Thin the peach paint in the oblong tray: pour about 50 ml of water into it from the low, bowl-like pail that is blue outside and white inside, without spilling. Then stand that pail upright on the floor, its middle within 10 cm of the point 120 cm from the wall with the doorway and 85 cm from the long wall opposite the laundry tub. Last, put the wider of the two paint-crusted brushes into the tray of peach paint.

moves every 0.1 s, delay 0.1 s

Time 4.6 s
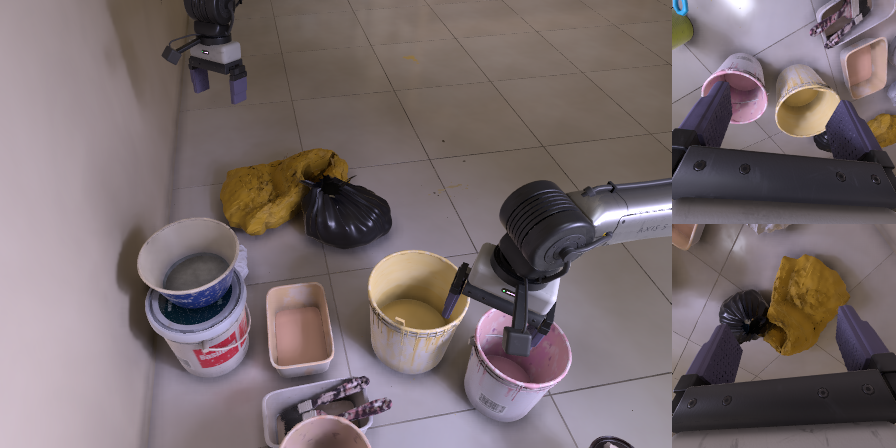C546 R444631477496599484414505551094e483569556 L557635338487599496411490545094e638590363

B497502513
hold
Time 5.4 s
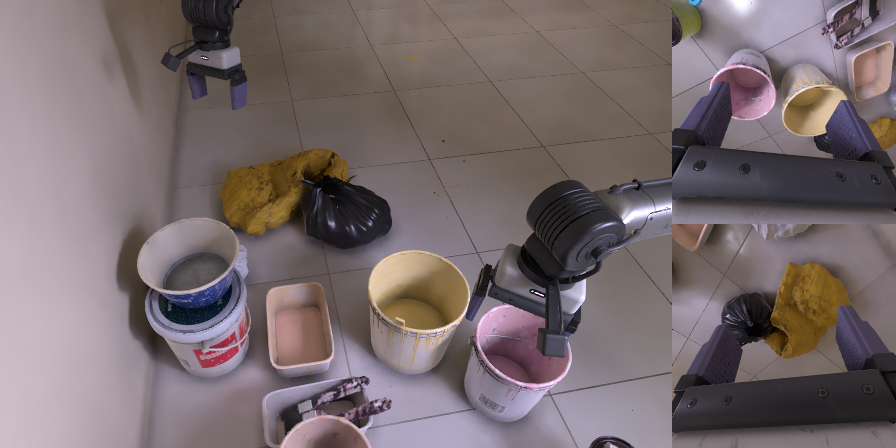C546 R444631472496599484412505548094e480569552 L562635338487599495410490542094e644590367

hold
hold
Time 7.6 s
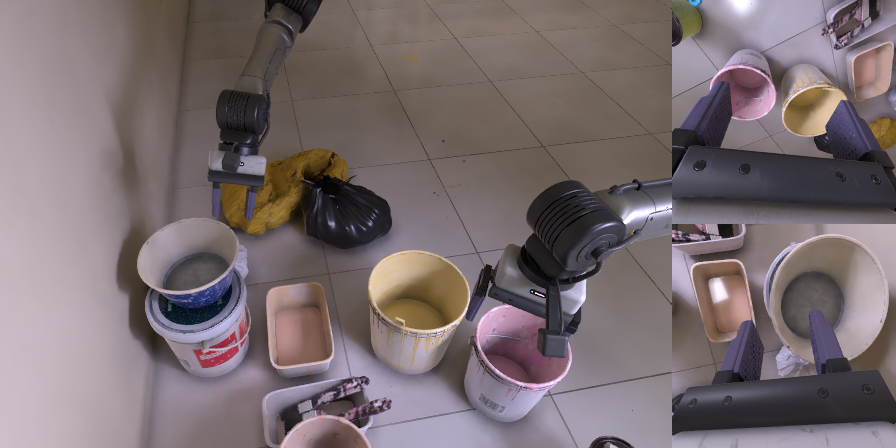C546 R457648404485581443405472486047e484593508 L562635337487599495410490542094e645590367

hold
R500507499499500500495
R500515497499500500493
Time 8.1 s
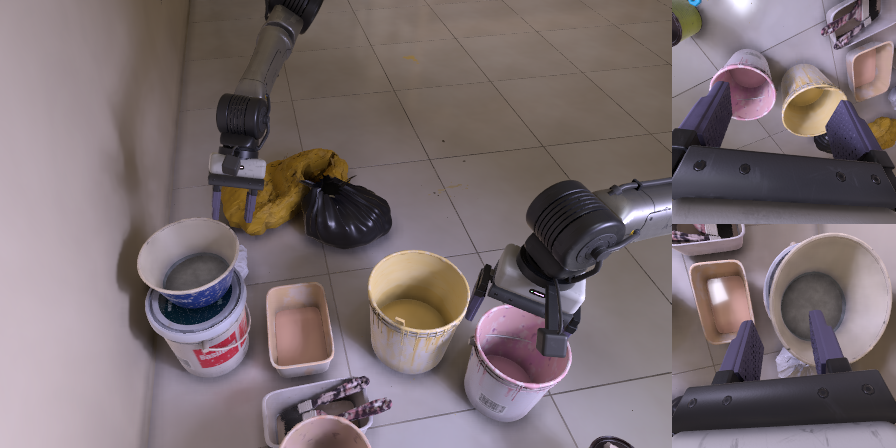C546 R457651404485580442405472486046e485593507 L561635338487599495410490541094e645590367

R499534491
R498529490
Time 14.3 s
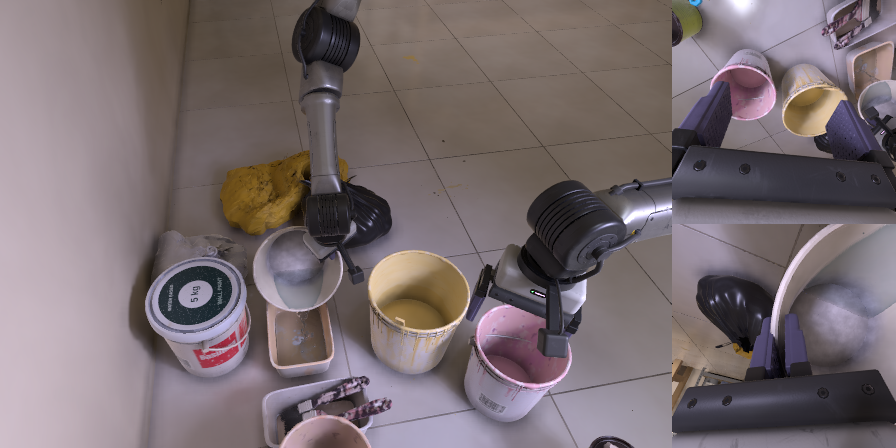C546 R502687417502592538423526442007e500596466 L562635337487599495410490541094e645590367

hold
hold
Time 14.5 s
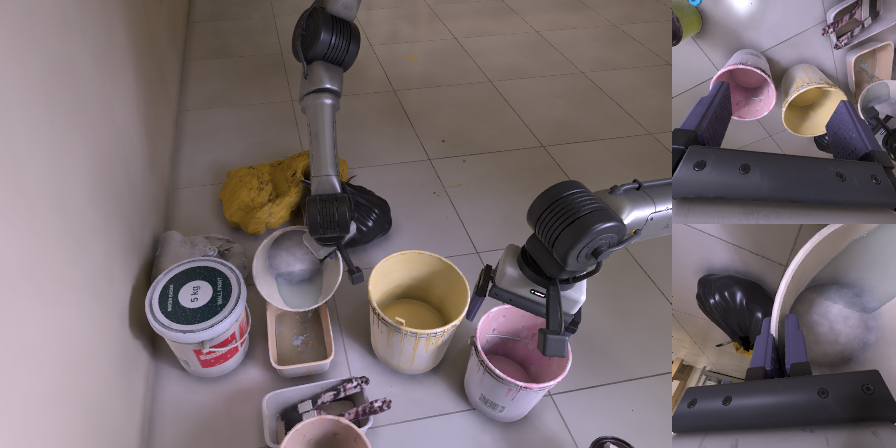C546 R502686417501592539423526442007e500596466 L562635338487599495410490541094e645590367

hold
hold
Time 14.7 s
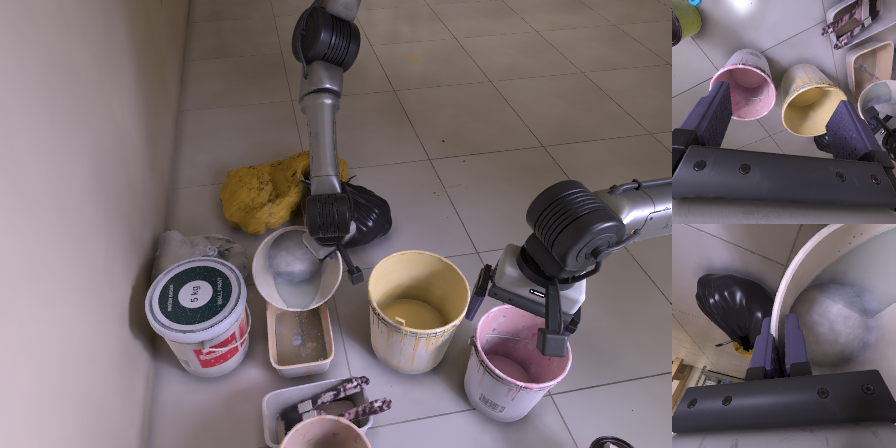C546 R502687417501592539423526442007e500596465 L561635338487599495410490541094e645590367

hold
hold
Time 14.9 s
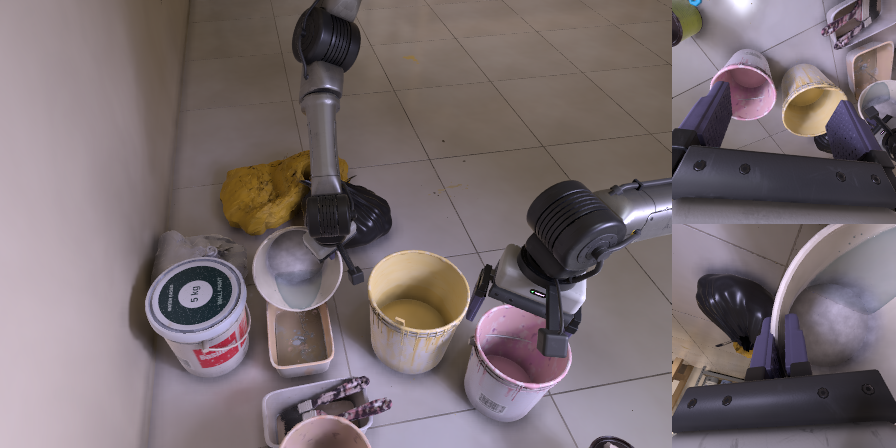C546 R502687417501592539423526442007e500596465 L562635337487599495410490541094e645590367

hold
hold
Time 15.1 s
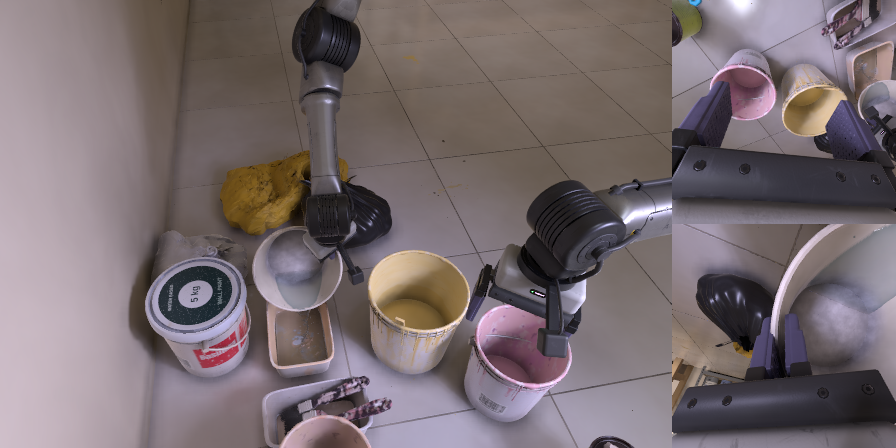C546 R502687417501592539423526442007e500596465 L562635338487599495410490541094e645590367

hold
hold
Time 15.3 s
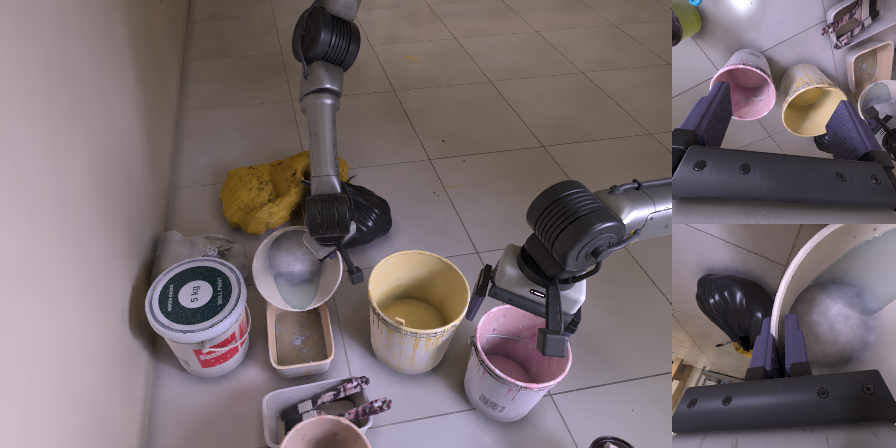C546 R502687417501592539423526442007e500596465 L562635338487599495410490541094e645590367

R500500500499500500500
R500500501497500500500
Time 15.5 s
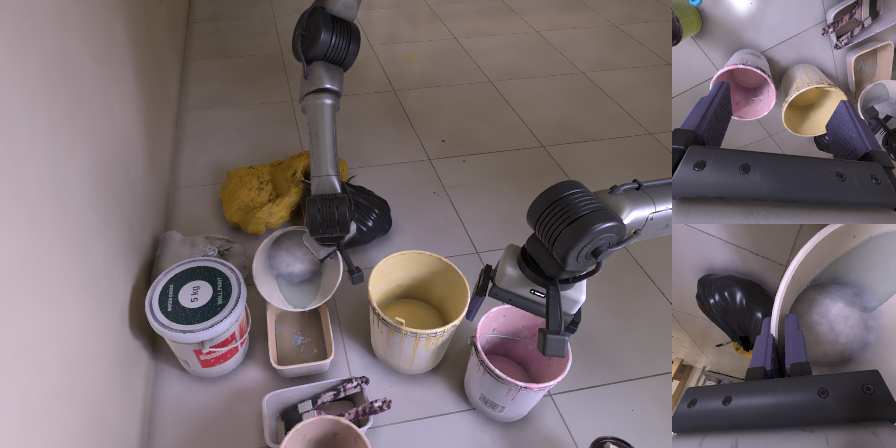C546 R502687417501592538423526442007e500596466 L562635338487599495410490541094e645590367

R499500504493500499500
R498501508489500499500
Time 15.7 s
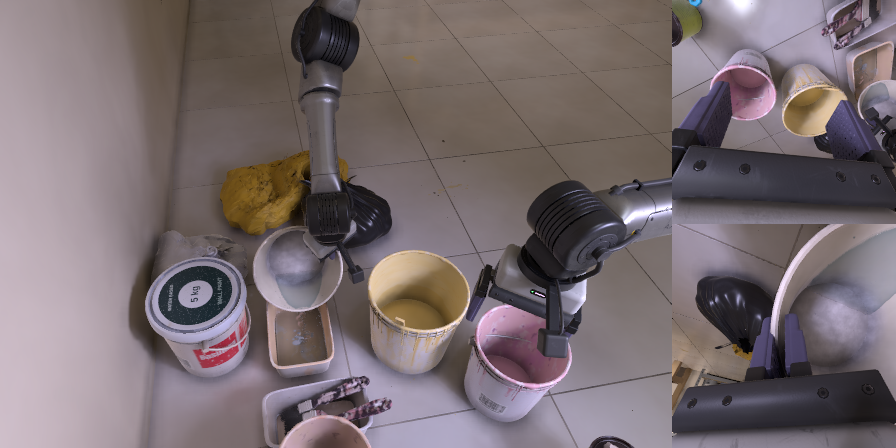C546 R502687417502593536423524441007e500596467 L562635337487599495410490541094e645590367

R497502511485500499500
R498502512483500498500
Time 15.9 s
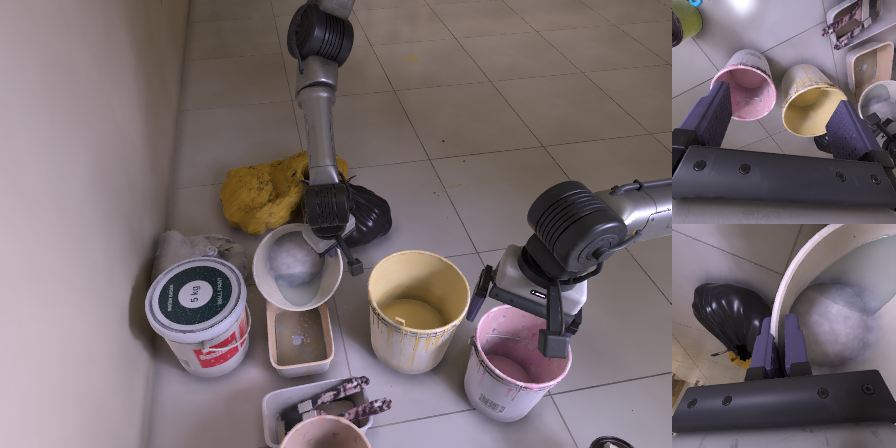C546 R501687419503596527423520439007e497597473 L562635337487599495410490541094e645590367

R499502511483500498500
R499502509484500498500
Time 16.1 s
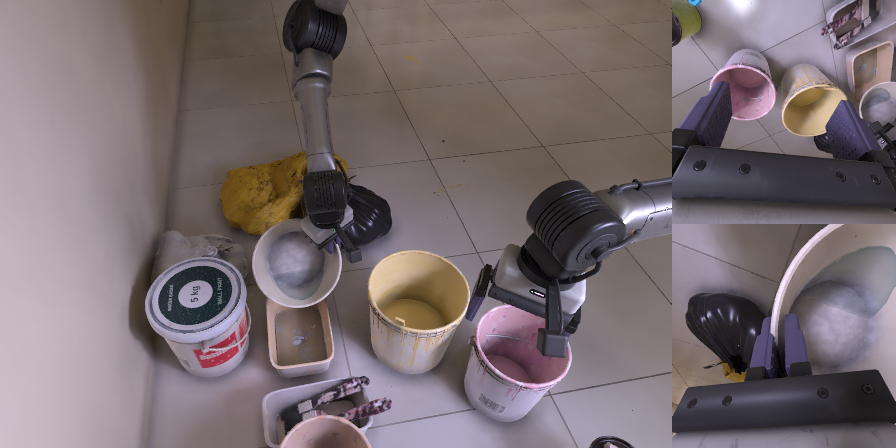C546 R501687422505599515424513437007e495598481 L561635338487599495410490541094e645590367

R499501506487501499500
R499500504491501499500
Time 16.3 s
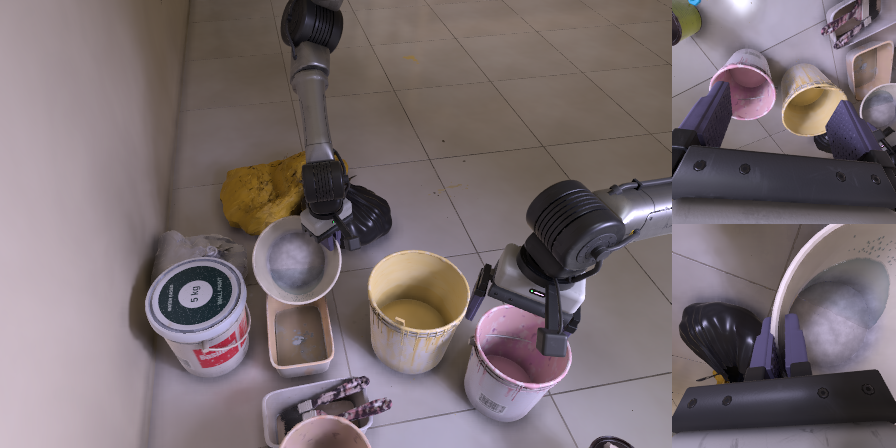C546 R501688423505600506424508436007e493598489 L561635338487599495410490541094e645590367

R499499501
hold
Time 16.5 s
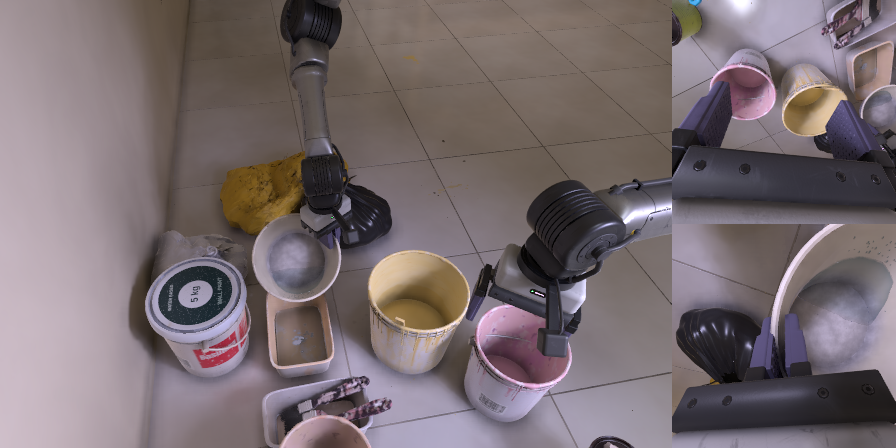C546 R501688424506600499424505436007e492598493 L562635338487599495410490541094e645590367

hold
hold
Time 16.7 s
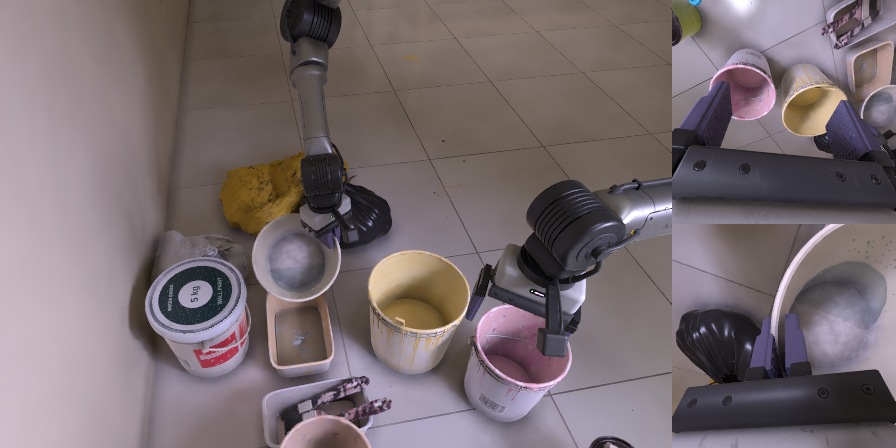C546 R501688424507600498424504436007e492598494 L562635338487599495410490541094e645590367

hold
hold
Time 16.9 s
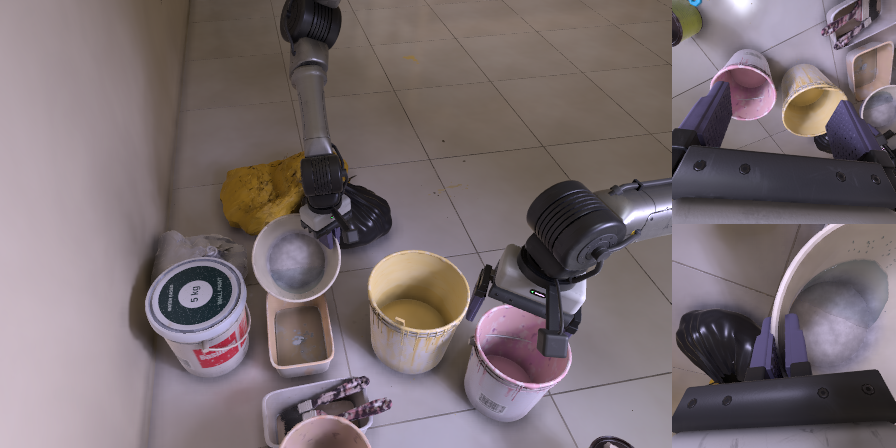C546 R501688424507600499424504436007e492598494 L562635337487599495410490541094e645590367

hold
hold
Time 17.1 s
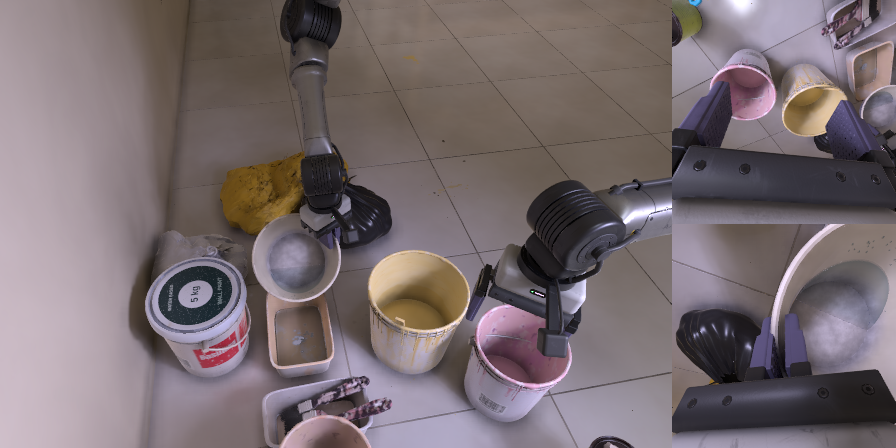C546 R501688424507600499424504436007e492598494 L562635338487599495410490541094e645590367

hold
hold
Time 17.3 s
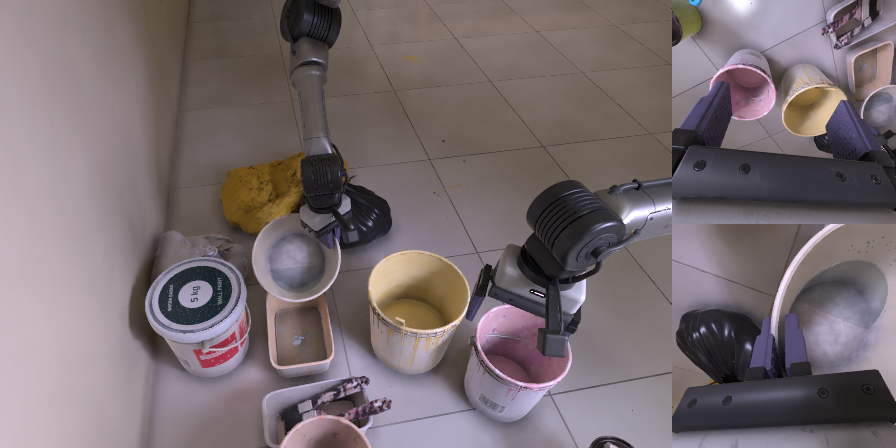C546 R501688424507600499424504436007e492598494 L562635338487599495410490541094e645590367

hold
hold
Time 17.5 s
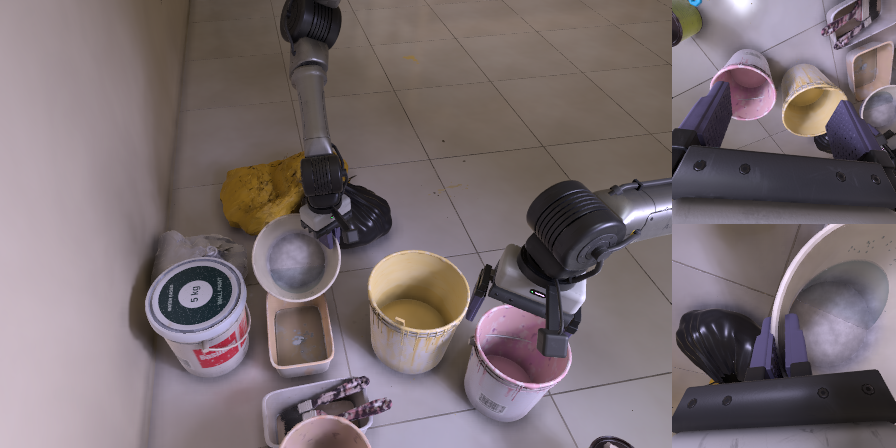C546 R501688424507600499424504436007e492598494 L562635337487599495410490541094e645590367

R500498504498499500500
R501496509495499500500
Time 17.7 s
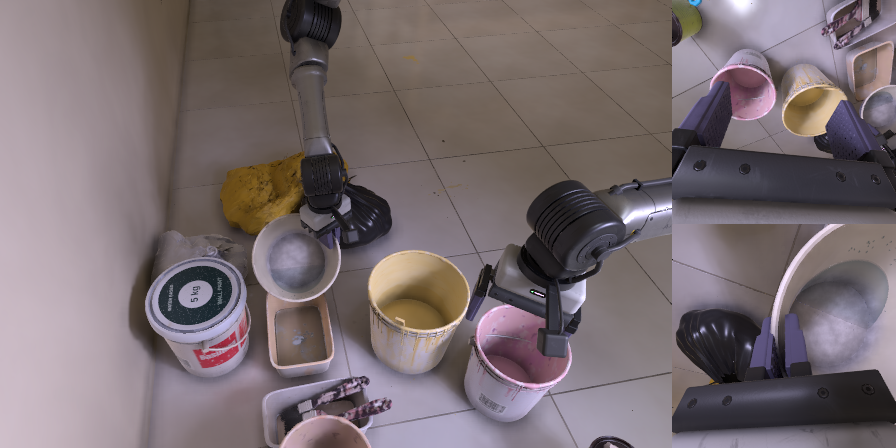C546 R501688424507600499424504436007e492598494 L562635338487599495410490541094e645590367

R503493519492498499500
R504491526490497498500
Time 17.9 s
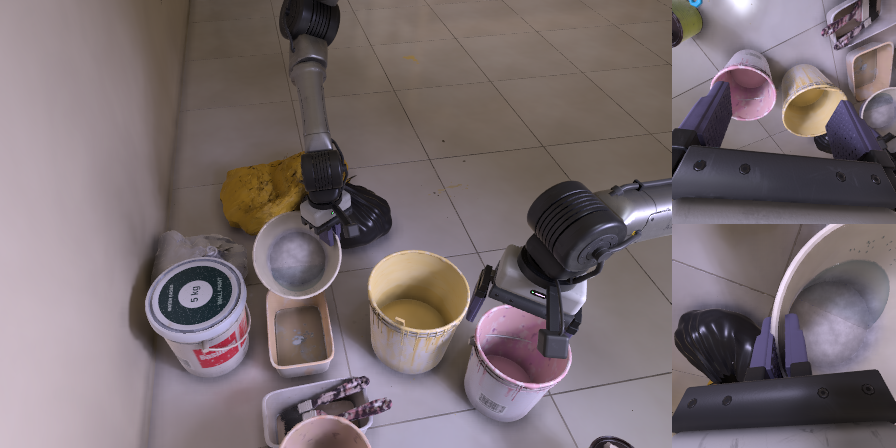C546 R501687426507600494424502435007e492598497 L562635337487599495410490541094e645590367

R505488535487496497500
R506485539484496497500
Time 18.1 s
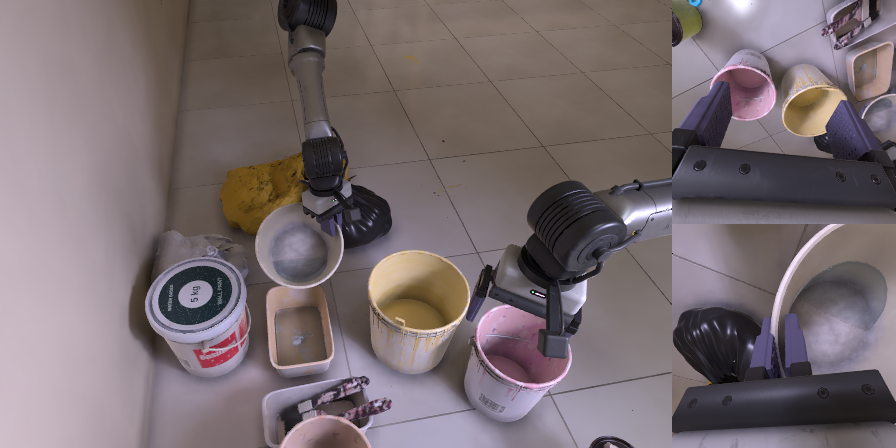C546 R502685430509599489426499433007e490597505 L562635337487599495410490541094e645590367

R507484542483496497500
R507484542483496496500
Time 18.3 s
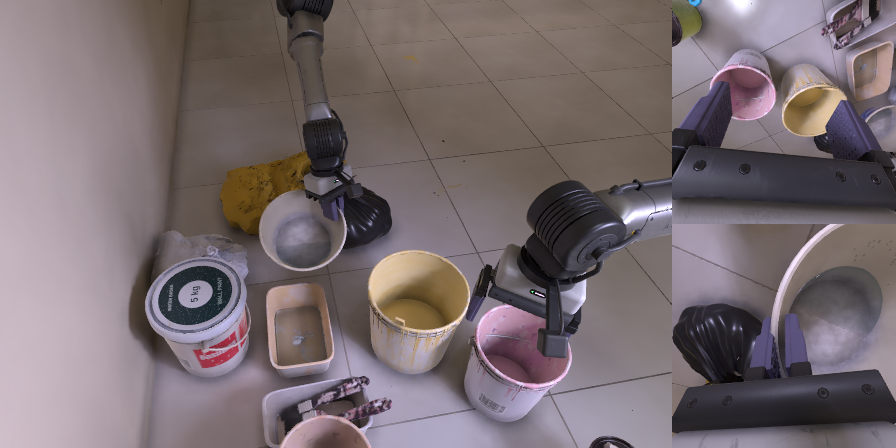C546 R503682438511597478428493431007e489594517 L562635337487599495410490541094e645590367

R507484541483496496500
R507483540483496497500
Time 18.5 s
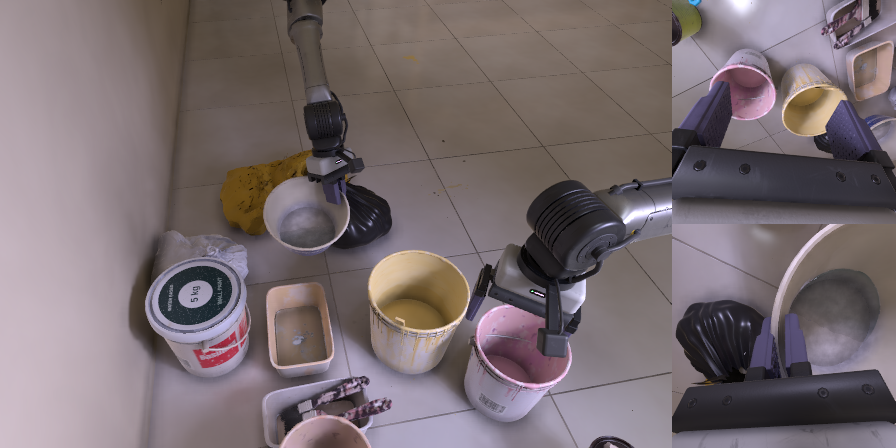C546 R505679447515593467429487430007e488590529 L562635338487599495410490541094e645590367

R506485536485497497500
R505488530487497497500
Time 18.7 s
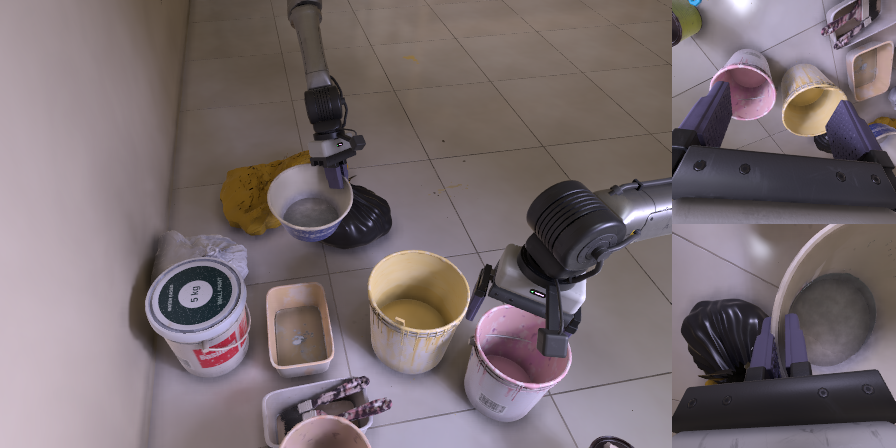C546 R507676455518588456431480430007e487584539 L562635338487599495410490541094e645590367

R503492521491498498500
R501494512494499500500
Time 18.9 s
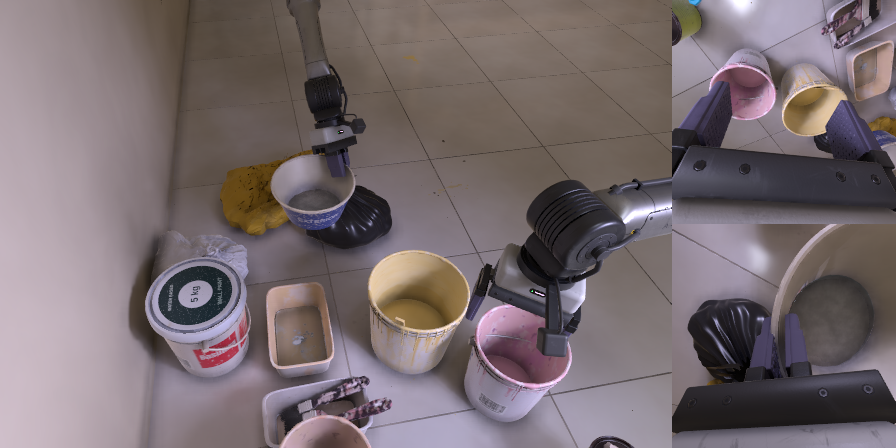C546 R508673462521583449432475431007e486580545 L562635338487599495410490541094e645590367

R501497505
hold
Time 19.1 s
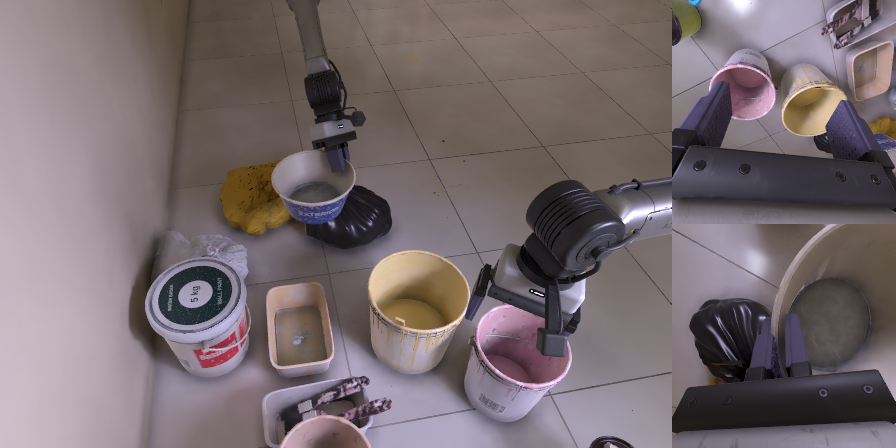C546 R508672465522581445433472432007e486577547 L561635338487599495410490541094e645590367

hold
hold
